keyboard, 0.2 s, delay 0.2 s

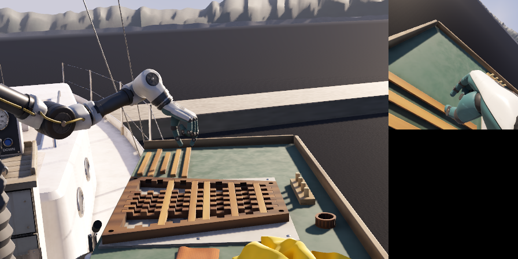R -44 374 1526, 1 100 -1, 100 -1 -4, 10, tips 15 29 125, 16 65 125, 6 44 74, -10 41 66, -21 39 59. Base. Camera 448, -1 21 98, 100 5 0

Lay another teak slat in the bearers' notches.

> f25 s1 i1 x1
